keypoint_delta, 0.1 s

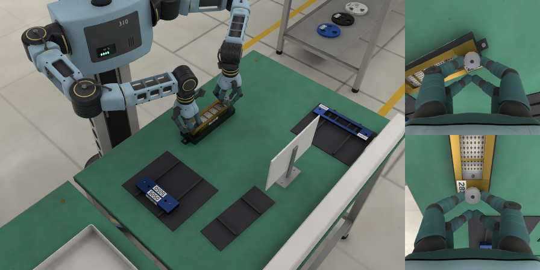R -54 1036 981, 0 100 0, 74 0 -68, 21, tips 18 -18 131, 19 19 131, -19 7 127, -19 -6 127. L 100 1036 1121, 0 100 0, 93 0 38, 20, tips 19 17 131, 19 -19 131, -19 -7 127, -19 5 127. Base. Camera 1108, 0 74 67, 100 0 0

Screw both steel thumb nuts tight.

R495500509524499499474499503t500510496i500483493m500495497r500505498 L489500500487500479512500522t500490496i500517494m500504498r500496498 B500500500
